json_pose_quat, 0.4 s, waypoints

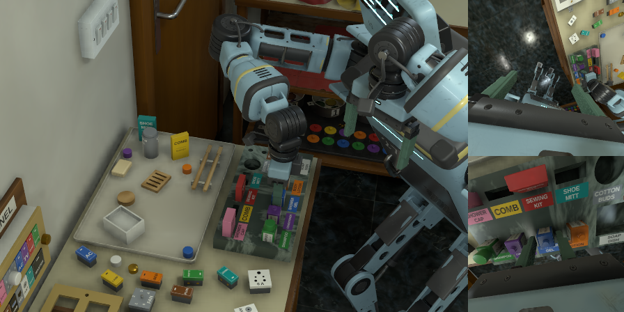R 381 -139 63, 1 0 -100, -68 -73 0, 39. L 399 159 434, 0 -1 -100, 22 -98 1, 110. Base. Camera 1148 894 1255, -40 -65 -64, -86 50 3
{"right": {"position": [0.381, -0.139, 0.063], "rotation": [0.001, 0.930, -0.367, 0.004], "gripper": 0.039}, "left": {"position": [0.399, 0.159, 0.434], "rotation": [0.003, 0.994, 0.108, 0.001], "gripper": 0.110}, "base": [0.000, 0.000, 0.000]}

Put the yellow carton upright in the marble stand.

{"right": {"position": [0.389, -0.158, 0.123], "rotation": [0.000, 0.896, -0.444, 0.002]}}
